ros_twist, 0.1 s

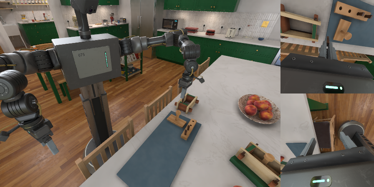R 453 -329 173, 15 6 -99, -90 -40 -16, 80. L 496 436 156, 5 -12 -99, 30 -95 13, 7. Base. Camera 936 -208 667, -68 47 -56, 56 83 1

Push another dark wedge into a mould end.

right_twist: {linear: {x: 0.000, y: 0.000, z: 0.000}, angular: {x: 0.00, y: 0.00, z: 0.00}}
right_gripper: {position: 0.080}
left_twist: {linear: {x: -0.196, y: 0.088, z: -0.037}, angular: {x: -0.15, y: -0.06, z: -0.06}}
left_gripper: {position: 0.000}
cmd_vel: {linear: {x: 0.000, y: 0.000}, angular: {z: 0.00}}
